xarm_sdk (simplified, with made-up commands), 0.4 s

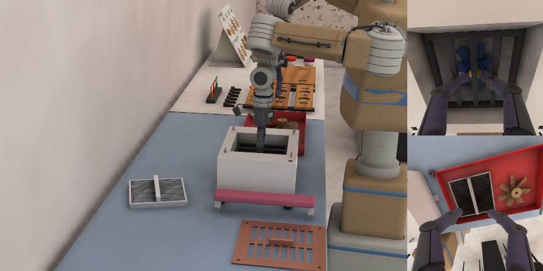R 359 -290 955, 0 0 -100, -17 -99 0, 48, tips 0 -33 146, 0 32 146. L 346 30 870, 0 1 -100, 9 -100 -1, 20, tips 0 18 146, 0 -19 146. Base. Camera 47 1787 1576, 25 -91 -35, -97 -26 0
right.set_servo_cartesian([359.4, -289.6, 954.5, -179.8, 0.1, -9.7])
right.set_gripper_position(325)
right.move_thumb(0.0, -32.9, 145.9)
right.move_index(0.0, 32.0, 146.3)
left.set_servo_cartesian([345.8, 30.1, 869.8, -179.2, -0.2, 5.3])
left.set_gripper_position(137)
left.move_thumb(0.0, 18.3, 145.8)
left.move_index(0.0, -18.6, 146.2)
base.move(0.0, 0.0, 0.0)

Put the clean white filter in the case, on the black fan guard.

right.set_servo_cartesian([359.2, -289.7, 954.6, -179.8, 0.1, -9.7])
right.set_gripper_position(328)
right.move_thumb(0.0, -33.8, 146.0)
right.move_index(0.0, 32.8, 146.3)
left.set_servo_cartesian([345.6, 29.5, 877.0, -179.2, -0.2, 5.3])
left.set_gripper_position(151)
left.move_thumb(0.0, 19.5, 145.8)
left.move_index(0.0, -19.1, 146.0)
base.move(0.0, -0.1, 0.0)
